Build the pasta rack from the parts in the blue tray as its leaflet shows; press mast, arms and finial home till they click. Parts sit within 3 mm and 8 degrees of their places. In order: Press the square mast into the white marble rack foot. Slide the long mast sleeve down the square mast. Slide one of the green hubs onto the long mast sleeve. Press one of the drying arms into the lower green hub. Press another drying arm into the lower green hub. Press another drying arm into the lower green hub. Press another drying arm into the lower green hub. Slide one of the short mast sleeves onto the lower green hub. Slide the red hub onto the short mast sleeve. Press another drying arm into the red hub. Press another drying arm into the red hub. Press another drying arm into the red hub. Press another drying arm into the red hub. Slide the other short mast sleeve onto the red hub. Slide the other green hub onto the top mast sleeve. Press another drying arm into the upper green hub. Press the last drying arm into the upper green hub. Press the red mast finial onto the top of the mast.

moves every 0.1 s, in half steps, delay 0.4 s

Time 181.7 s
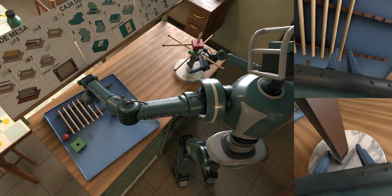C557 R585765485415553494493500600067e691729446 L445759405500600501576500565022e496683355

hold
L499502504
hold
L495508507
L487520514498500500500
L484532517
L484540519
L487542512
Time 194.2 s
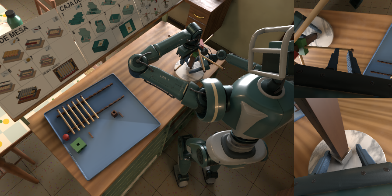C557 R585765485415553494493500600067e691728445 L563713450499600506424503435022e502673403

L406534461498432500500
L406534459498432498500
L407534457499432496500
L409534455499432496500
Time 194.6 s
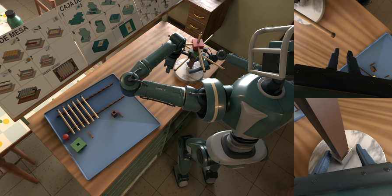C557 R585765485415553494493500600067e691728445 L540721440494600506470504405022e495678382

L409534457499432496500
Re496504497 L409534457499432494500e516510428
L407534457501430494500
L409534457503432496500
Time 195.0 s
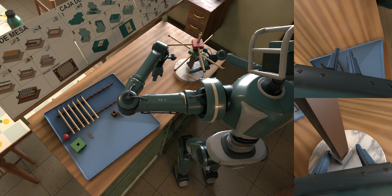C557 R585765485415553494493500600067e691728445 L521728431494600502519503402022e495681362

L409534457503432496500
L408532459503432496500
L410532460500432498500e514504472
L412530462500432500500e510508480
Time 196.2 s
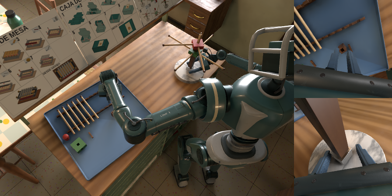C557 R585765485415553494493500600067e691728446 L469745403500600502600500506022e502683337

L438542516498474502500
L450538525498486502500
L467528524
L482516517
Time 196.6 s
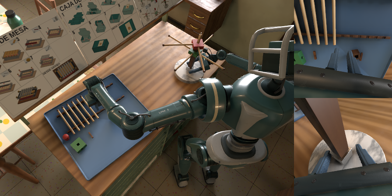C557 R585765485415553494493500600067e691728446 L451751395501600500584499554022e500683342

hold
L499504504500500500500
hold
L497504505
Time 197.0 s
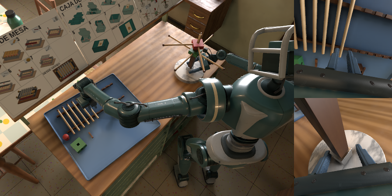C557 R584765485415553494493500600067e691728446 L441758398500600499576500565022e496683354

L491516513
L486528518
L484540521
L482544519500498500500
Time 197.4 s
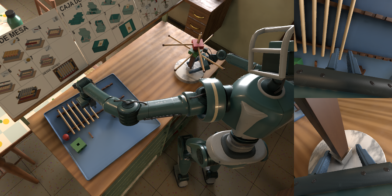C557 R585765485415553494493500600067e691728446 L440759399500600500576500565022e496683355

L487542512
L495536505500500500500
L499524504
L499510504
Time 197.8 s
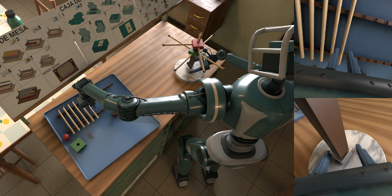C557 R585765485415553494493500600067e691728446 L438763401500600500576500565022e495683361

hold
L498502502500500500478
hold
hold
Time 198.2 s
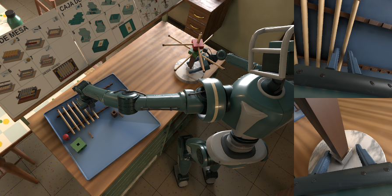C557 R585765485415553494493500600067e691728446 L437770402500600500576500565022e494684367

hold
hold
hold
hold
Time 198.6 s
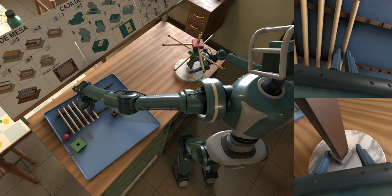C557 R585765485415553494493500600067e691728446 L437770402500600500576500565009e494684367

hold
hold
hold
L501504504
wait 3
L507488497
L514470493
L525444487500502500500
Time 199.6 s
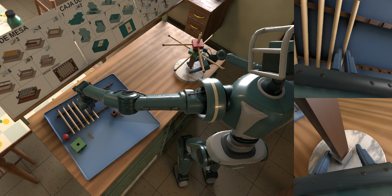C557 R585765485415553494493500600067e691728446 L437770402500600500576500565009e494684367

L538430485502506500500e515496413
L554436494505516503500e525502403
L573456513513528507500e528506410
L595480535518544510500e533508417
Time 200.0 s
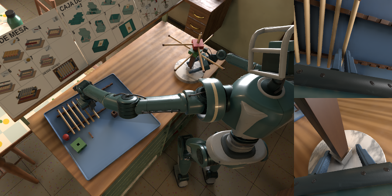C557 R584765485415553494493500600067e691728446 L438767401500600500576500565009e495684362

L612492553524554511500
L617488568523552507500
L611474577520544504500
L597454585510532500500e494500511
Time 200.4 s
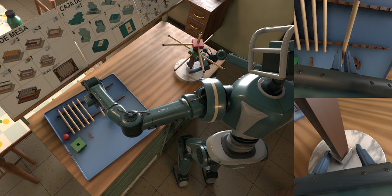C557 R585765485415553494493500600067e691728446 L452754401496600507584500554009e499683343

L585438586504520499500e483504535
L574428590498510498500
L566424589496506499500
L566422589494506499500
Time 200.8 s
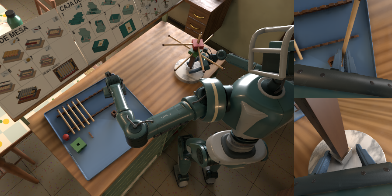C557 R584765485415553494493500600067e691728446 L475749414495597524598500522009e504684333

L564422588494506499500
L564422588494504499500
L562424588494504499500
L566424589494506499500
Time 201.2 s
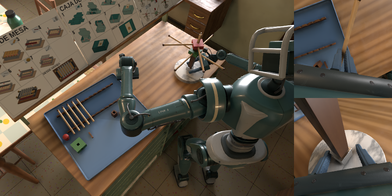C557 R585765485415553494493500600067e691728446 L490733432497597523599500514009e499683343

L566426589
L571434592496504499500
L575442593494504501500e524464623
L583456596492504500500e535458619
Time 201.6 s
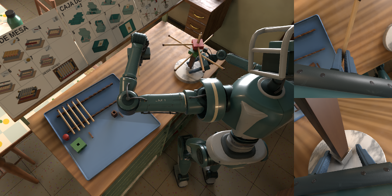C557 R584765485415553494493500600067e691728446 L503716449499598520599499511009e495680364

L589466595494504501500
L593482594494502501500
L596494593494502499500
L598510591494500499500
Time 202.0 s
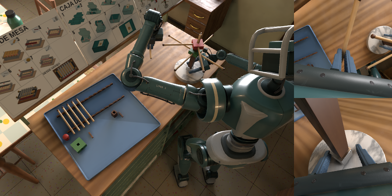C557 R584765485415553494493500600067e691728446 L519702467499599516600499508009e497675389

L600522589494500499500
L599532585494500501500
L600538583494500501500
L600544583494498499500
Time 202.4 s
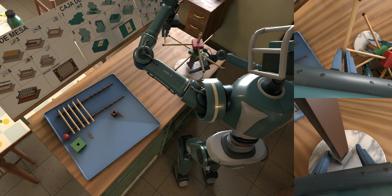C557 R585765485415553494493500600067e691728446 L539698486500599511600499506009e508668413

L600544581494498499500
L591542575494500499500
L579536565496500501500
L560528536496500499500
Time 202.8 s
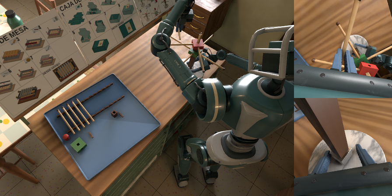C557 R584765485415553494493500600067e691728446 L560704503500600506600500507009e527667432

L542522504498500500500
L520514482
L508508471
L500504480
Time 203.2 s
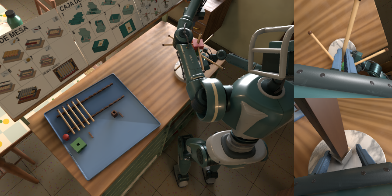C557 R585765485415553494493500600067e691728446 L579711516500600501600500508009e553669445

hold
hold
L499506506498500500500
hold
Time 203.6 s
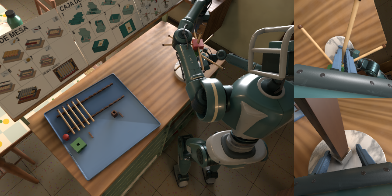C557 R584765485415553494493500600067e691728446 L583713512500600501600500508009e553670445

L497504504
hold
hold
hold
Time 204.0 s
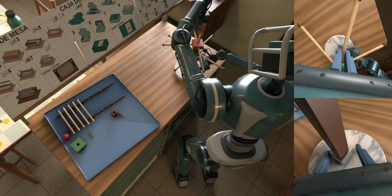C557 R585765485415553494493500600067e691728446 L583713511500600501600500508009e551670445

hold
hold
L496504507
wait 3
L500504502
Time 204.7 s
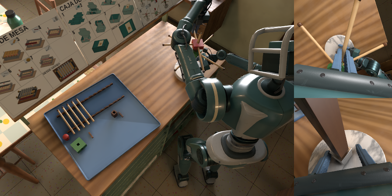C557 R585765485415553494493500600067e691728446 L583713511500600501600500508009e551670445

L500504498500498500500
L501504494
L499504494
L499504494
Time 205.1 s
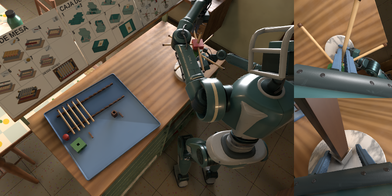C557 R585765485415553494493500600067e691728446 L583713511500600501600500508009e552670445

L499504494
L500504492
L500504492
L499504494
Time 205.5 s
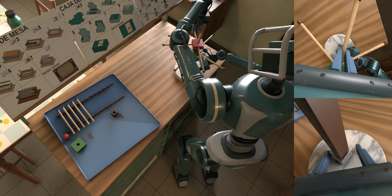C557 R585765485415553494493500600067e691728446 L583713509500600501600500508009e550670444

L499504494
L499504494
L500504492
L500504492
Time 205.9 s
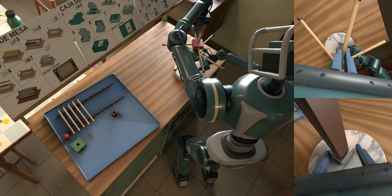C557 R585765485415553494493500600067e691728446 L584712507500600501600500508009e547670443

L500506488
L499504504498500500500
hold
hold
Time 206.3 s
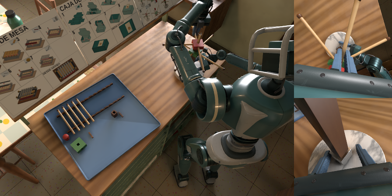C557 R584765485415553494493500600067e691728446 L584712505500600502600500509009e545670443

hold
hold
hold
L499504496498500500500
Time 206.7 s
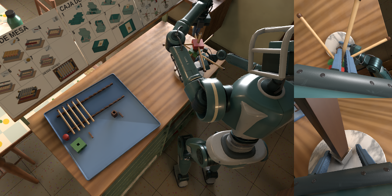C557 R585765485415553494493500600067e691728446 L584712505500600502600500508009e545670443

L500504490
L500504488
L500506492
L500504502
L500504510
L498504512
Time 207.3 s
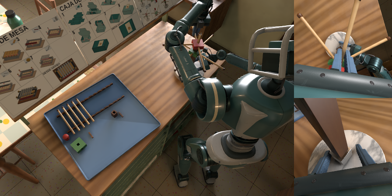C557 R584765485415553494493500600067e691728446 L584712505500600502600500509009e544670442

L498504510
hold
hold
L499504506500498500513
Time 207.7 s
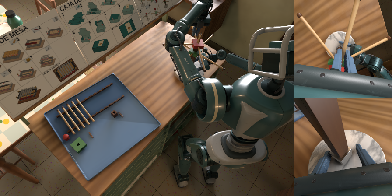C557 R585765485415553494493500600067e691728446 L584713505500600502600500508009e545670442

L499504504
hold
hold
hold
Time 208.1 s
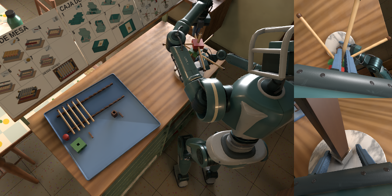C557 R585765485415553494493500600067e691728446 L584713505500600501600500508009e545670443

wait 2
L496488511
L493470517
L485456513500502500500
L474458499504502501500
L451468470508502500500
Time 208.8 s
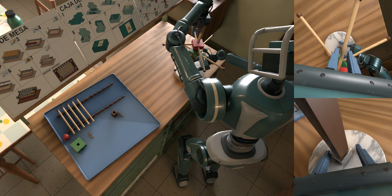C557 R585765485415553494493500600067e691728446 L584713505500600501600500509022e545670443

L432482442512500500500
L418494422514500501500
L414498411514500501500
L408502408512498500500
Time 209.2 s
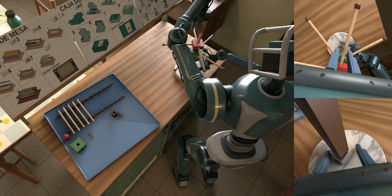C557 R585765485415553494493500600067e691728446 L582706506500600501600500508022e545666442

L406510408510498500500
L404520409504496499500
L403530411
L403538415494494499500
